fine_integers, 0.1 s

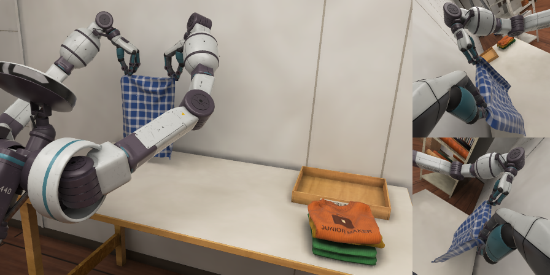R 858 -107 1251, 9 -1 -100, 7 100 0, 0, tips 21 51 150, 30 69 153, 6 68 153. L 857 148 1250, 8 2 -100, -24 97 0, 0, tips 21 -47 154, 29 -65 156, 5 -62 155. Base. Camera -630 -928 1487, 87 39 -30, 41 -91 3
85764,-10670,125070,1063,30486,-29,0,2114,5129,15047,2984,6890,15295,567,6839,15295,85720,14844,125041,-3626,30352,167,0,2078,-4664,15395,2941,-6523,15563,534,-6198,15487,0,0,0

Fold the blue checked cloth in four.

86894,-12018,124386,-158,30153,-62,0,2391,6389,14558,2980,5955,14973,595,6464,15125,86831,13406,124352,-3527,30012,261,0,2354,-7165,14465,2872,-4714,14791,673,-5466,15025,9,2,-1
